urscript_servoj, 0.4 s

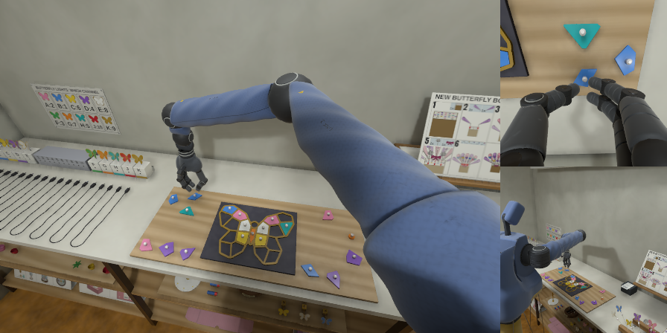R joints 92 9 -112 64 -71 11 90, 927 -4 75, 0 -1 -100, 56 83 -1, 13, tips 0 -18 176, 15 17 178, -15 17 178. Torso joints 778. Head -17 38. Camera 143 -28 786, 75 -23 -62, -29 -96 0
servoj([1.6030, 0.1604, -1.9603, 1.1172, -1.2401, 0.1859, 1.5767])
rq_move(233)
set_thumb([0.000, -0.018, 0.176])
set_index([0.015, 0.017, 0.178])
set_middle([-0.015, 0.017, 0.178])
set_torso([0.778])
set_head([-0.2976, 0.6685])

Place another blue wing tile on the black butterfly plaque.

servoj([1.6007, 0.1630, -1.9602, 1.1251, -1.2309, 0.1742, 1.5772])
rq_move(234)
